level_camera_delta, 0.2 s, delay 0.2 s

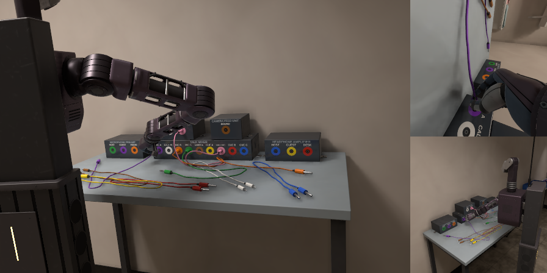R -244 319 1387, 28 62 73, -94 0 35, 5, tips 13 26 105, 13 53 106, 5 36 63, -8 34 55, -18 32 50. Base. Camera 363, -2 19 98, 100 8 0

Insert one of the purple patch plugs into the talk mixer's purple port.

R500500500500500500495t500511497i501487497m500500498r500500498l500501498
